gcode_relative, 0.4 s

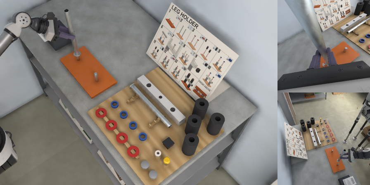R 767 367 1007, 72 -40 -57, -49 -87 0, 22. Camera 324 -583 2039, 37 41 -83, 74 -67 0

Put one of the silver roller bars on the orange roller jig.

G91 G1 X10.6 Y20.9 Z-5.2 A-0.3 B-0.3 C-0.4 S10.5
